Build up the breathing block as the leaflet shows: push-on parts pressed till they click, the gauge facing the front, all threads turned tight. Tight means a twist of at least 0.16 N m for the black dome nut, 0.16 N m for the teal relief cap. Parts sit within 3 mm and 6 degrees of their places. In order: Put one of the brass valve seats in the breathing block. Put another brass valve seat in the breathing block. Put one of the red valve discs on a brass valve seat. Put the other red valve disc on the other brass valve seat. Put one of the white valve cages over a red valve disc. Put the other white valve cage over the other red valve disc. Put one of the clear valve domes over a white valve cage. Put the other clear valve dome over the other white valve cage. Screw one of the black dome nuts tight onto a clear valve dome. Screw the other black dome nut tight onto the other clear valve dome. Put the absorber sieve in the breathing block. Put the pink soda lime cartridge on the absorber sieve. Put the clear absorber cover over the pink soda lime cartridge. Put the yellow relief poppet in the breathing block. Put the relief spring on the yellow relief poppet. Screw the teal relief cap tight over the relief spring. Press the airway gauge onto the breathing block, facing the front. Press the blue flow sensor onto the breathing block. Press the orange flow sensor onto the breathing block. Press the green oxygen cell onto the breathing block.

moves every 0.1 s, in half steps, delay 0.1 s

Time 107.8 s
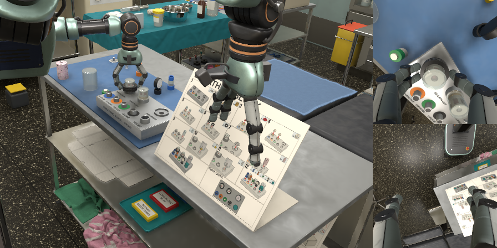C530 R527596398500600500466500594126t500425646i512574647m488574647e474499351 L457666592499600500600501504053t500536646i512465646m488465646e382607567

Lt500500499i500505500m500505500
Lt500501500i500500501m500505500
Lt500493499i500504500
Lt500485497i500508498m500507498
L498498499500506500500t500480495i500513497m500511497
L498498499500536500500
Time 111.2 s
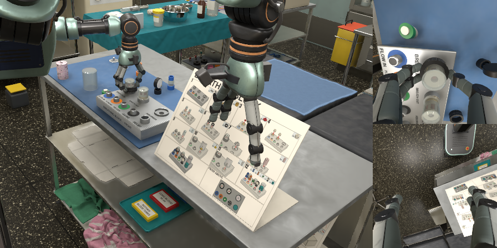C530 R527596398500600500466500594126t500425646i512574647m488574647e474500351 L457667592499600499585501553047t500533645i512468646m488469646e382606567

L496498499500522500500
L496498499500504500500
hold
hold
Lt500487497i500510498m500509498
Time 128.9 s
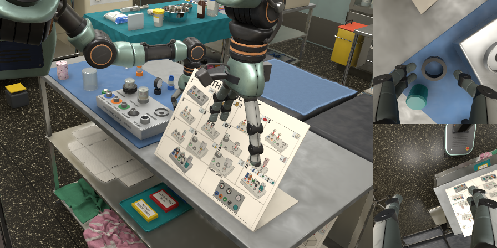C530 R527596397500600500466500594126t500425646i512574647m488574647e474500351 L514677565500600500400500497072t500545646i512456647m488456647e440610536

L499520502i500505500m500505500
L499516502t500496500i500505500m500505500
Lt500495500i500505500m500505500
Li500505500m500505500
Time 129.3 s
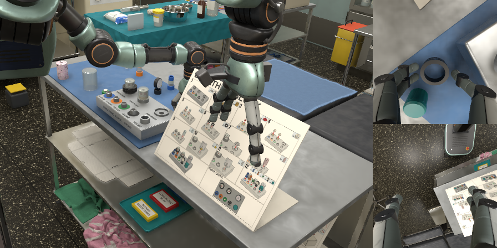C530 R527596398500600500466500594126t500425646i512574647m488574647e474500351 L514680565500600500400500497060t500540646i512462647m488462647e441610536

Lt500495500i500505500m500505500
Lt500495500i500505500m500505500
Lt500495500i500505500m500505500
Lt500498500i500505500m500505500
Lt500496499i500503499m500502499
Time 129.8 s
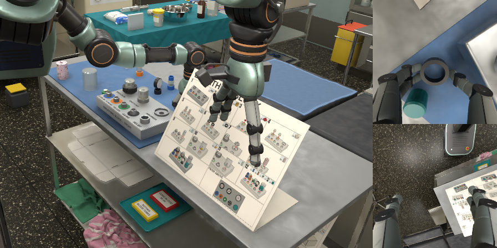C530 R527596398500600500466500594126t500425646i512574647m488574647e474500351 L514680565500600500400500497050t500535646i512468647m488468647e441610536

Lt500489498i500507499m500506499
L497494500500496500500t500483496i500511498m500511498
L497472500500480500500t500482495i500512497m500513497
L496448502500460500500t500482495i500514497m500514497
L493432507500434500500
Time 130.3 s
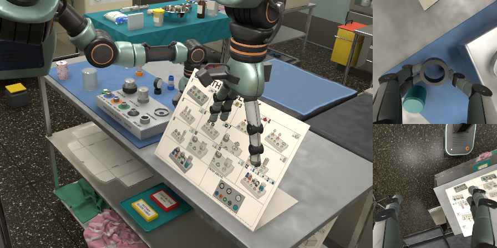C530 R527596398500600500466500594126t500425646i512574647m488574647e474500351 L514675565500600500402500482047t500532645i512468647m488468647e440610536

L489426512500414500500
L485428518500402500500
L479438522500400500500
L472446526498400499500
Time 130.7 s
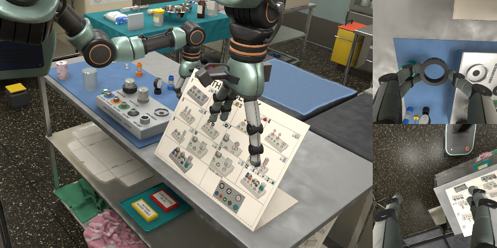C530 R527596397500600500466500594126t500425646i512574647m488574647e474500351 L511661569500600501435500424047t500532645i512468647m488468647e438611539

L463454525498402499500
L454464524499402502500
L447474519499402502500
L441482517500400500500
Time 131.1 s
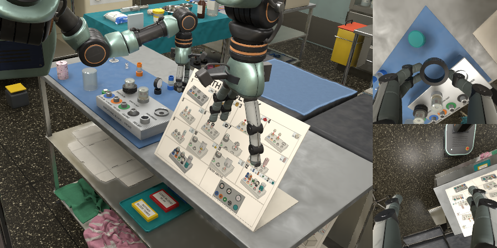C530 R527596398500600500466500594126t500425646i512574647m488574647e474500351 L502653573500600500501500400047t500532645i512468647m488468647e430613544

L439486513500400500500
L437488510500400500500
L435492506499400502500
L432494503499400502500
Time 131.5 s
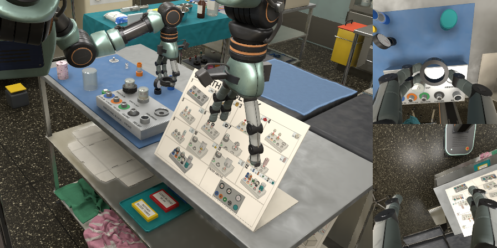C530 R527596398500600500466500594126t500425646i512574647m488574647e474500351 L490651576500600500567500426047t500532645i512468647m488468647e418616549

L428496501500400500500
L430500499500406500500
L431506498500412500500
L448516498500432500500
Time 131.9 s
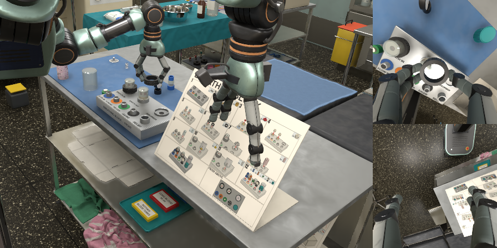C530 R527596398500600500466500594126t500425646i512574647m488574647e474500351 L475651576500600501599500486047t500532645i512468647m488468647e402616555

L470522498499456502500
L487516498499478502500
hold
hold
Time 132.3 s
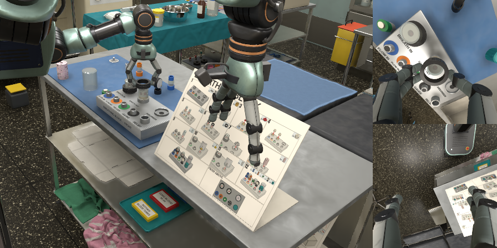C530 R527596398500600500466500594126t500425646i512574647m488574647e474499351 L471654575499600500600500506047t500532645i512468647m488468647e397616555

hold
L498502499
L500506497
L500510497
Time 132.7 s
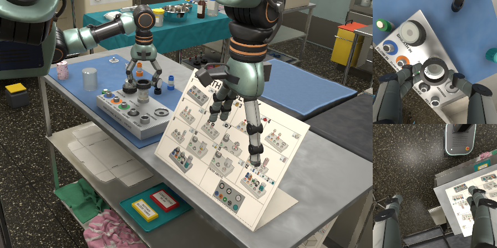C530 R527596398500600500466500594126t500425646i512574647m488574647e474499351 L471655575499600500600501506047t500532645i512468647m488468647e397617555

L498512499
L497518500
L497524500
L497526500
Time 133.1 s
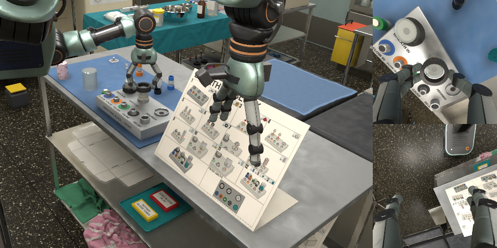C530 R527596398500600500466500594126t500425646i512574647m488574647e474499351 L471658575499600500600501506047t500532645i512468647m488468647e397617554

L498524499
L498524499
L498524499
L497516500
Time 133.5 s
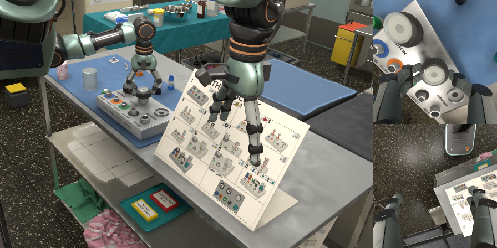C530 R527596398500600500466500594126t500425646i512574647m488574647e474499351 L471665575499600500600501506047t500532645i512468647m488468647e397619551

L497508500500506500500
L498502499500536500500
L498500499500570500500
L498500499500596500500
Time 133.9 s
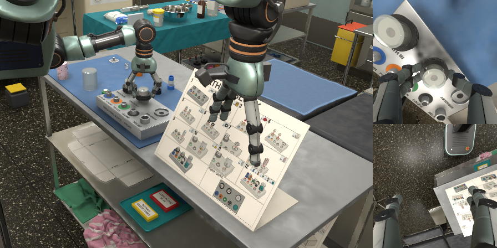C530 R527596398500600500466500594126t500425646i512574647m488574647e474499351 L471666575499600500598501480047t500532645i512468647m488468647e397619550

L498500499501610498500
L497500498500616497500
L497500498500618500500
L497500498500620500500
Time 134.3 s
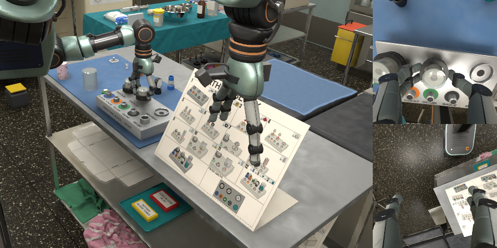C530 R527596398500600500466500594126t500425646i512574647m488574647e474499351 L471666575500600501551501414047t500532645i512468647m488468647e396619550

L497500498500618500500
L496500499500620500500
L497500500500620500500
L497500500500618500500
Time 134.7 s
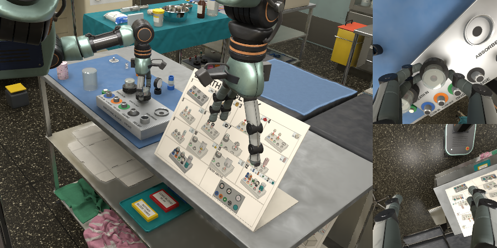C530 R527596398500600500466500594126t500425646i512574647m488574647e474499351 L471666575501600501468501405047t500532645i512468647m488468647e395619551

L497500500500620500500
L497500500500618500500
L497500500500618500500
L497500500500620500500
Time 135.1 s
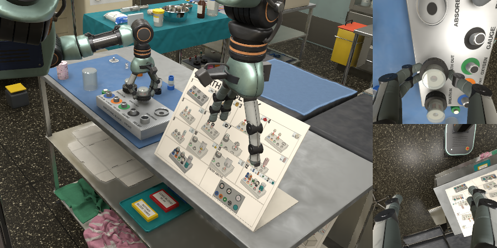C530 R527596398500600500466500594126t500425646i512574647m488574647e474499351 L471666575501600500407501462047t500532645i512468647m488468647e395619551

L498500499500620500500
L498498499500618500500
L498498499500620500500
L498500499501616498500
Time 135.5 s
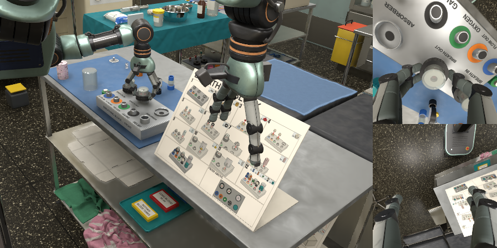C530 R527596398500600500466500594126t500425646i512574647m488574647e474499351 L471666575501600499412502547047t500532645i512468647m488468647e395618552

L498500499501618498500
L498498499502618501500
L500500500502620501500
L498500499500618500500
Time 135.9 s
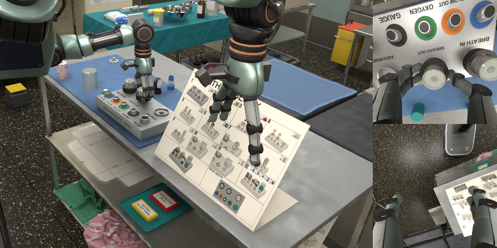C530 R527596398500600500466500594126t500425646i512574647m488574647e474499351 L471666575501600499478501597047t500532645i512468647m488468647e395618552

L498498499500620500500
L498500499500616500500
L498500499501616498500
L498500499501612498500
